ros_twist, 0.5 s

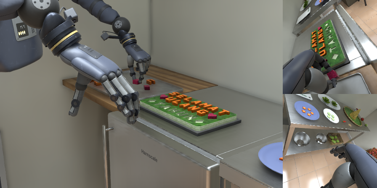R 473 -387 252, 0 0 -100, 100 0 0, 96, tips 15 -12 123, 21 106 124, 4 106 125, -13 107 122, -28 104 102. L 356 415 95, -1 0 -100, -83 56 1, 8, tips 15 -31 124, 15 -64 125, 7 -45 63, -10 -42 56, -22 -42 51. Base. Camera 696 -1068 510, -20 93 -30, 98 21 -2

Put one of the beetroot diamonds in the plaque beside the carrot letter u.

right_twist: {linear: {x: 0.000, y: 0.000, z: 0.000}, angular: {x: 0.00, y: 0.00, z: 0.00}}
right_gripper: {position: 0.096}
right_thumb: {thumb_x: 0.000, thumb_y: 0.000, thumb_z: 0.000}
right_index: {index_x: 0.000, index_y: 0.000, index_z: 0.000}
right_middle: {middle_x: 0.000, middle_y: 0.000, middle_z: 0.000}
right_ring: {ring_x: 0.000, ring_y: 0.000, ring_z: 0.000}
right_little: {little_x: 0.000, little_y: 0.000, little_z: 0.000}
left_twist: {linear: {x: 0.104, y: -0.090, z: -0.026}, angular: {x: -0.01, y: 0.00, z: 0.65}}
left_gripper: {position: 0.000}
left_thumb: {thumb_x: 0.000, thumb_y: 0.000, thumb_z: 0.000}
left_index: {index_x: 0.000, index_y: 0.000, index_z: 0.000}
left_middle: {middle_x: 0.000, middle_y: 0.000, middle_z: 0.000}
left_ring: {ring_x: 0.000, ring_y: 0.000, ring_z: 0.000}
left_little: {little_x: 0.000, little_y: 0.000, little_z: 0.000}
cmd_vel: {linear: {x: 0.000, y: 0.000}, angular: {z: 0.000}}
